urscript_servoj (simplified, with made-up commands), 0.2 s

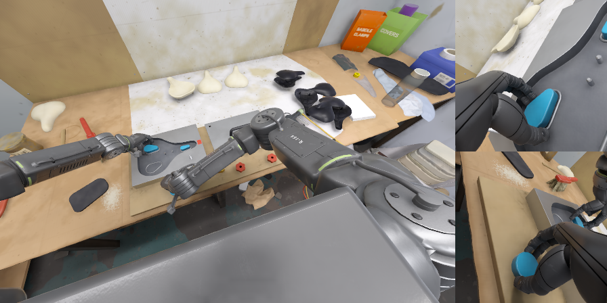R joints 66 7 -111 103 23 -60 76, 368 126 32, 0 -1 -100, 72 69 0, 33, tips 13 15 104, 20 61 105, 5 61 105, -8 33 51, -18 33 46. L joints 81 44 -118 82 57 -18 39, 596 210 50, 6 -2 -100, -88 46 -6, 44, tips 13 -11 105, 20 -68 106, 5 -68 106, -8 -34 55, -18 -33 50. Torso joints 731. Camera 120 -20 635, 50 -16 -85, -31 -95 0
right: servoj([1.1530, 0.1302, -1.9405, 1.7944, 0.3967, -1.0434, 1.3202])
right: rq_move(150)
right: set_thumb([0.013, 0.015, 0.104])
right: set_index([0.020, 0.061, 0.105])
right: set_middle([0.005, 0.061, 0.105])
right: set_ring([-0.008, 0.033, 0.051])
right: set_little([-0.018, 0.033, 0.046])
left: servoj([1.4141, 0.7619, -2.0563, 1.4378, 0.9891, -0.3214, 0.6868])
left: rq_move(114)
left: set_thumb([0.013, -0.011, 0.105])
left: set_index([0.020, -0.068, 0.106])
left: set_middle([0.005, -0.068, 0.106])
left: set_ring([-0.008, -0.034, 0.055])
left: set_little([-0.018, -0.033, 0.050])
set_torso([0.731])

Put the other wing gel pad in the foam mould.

right: rq_move(197)
right: set_thumb([0.014, 0.025, 0.103])
right: set_index([0.019, 0.057, 0.104])
right: set_middle([0.005, 0.056, 0.103])
right: set_ring([-0.008, 0.033, 0.049])
right: set_little([-0.018, 0.034, 0.044])
left: servoj([1.4133, 0.7611, -2.0545, 1.4384, 0.9870, -0.3234, 0.6889])
left: set_thumb([0.012, -0.011, 0.105])
left: set_ring([-0.009, -0.034, 0.055])
left: set_little([-0.017, -0.033, 0.049])
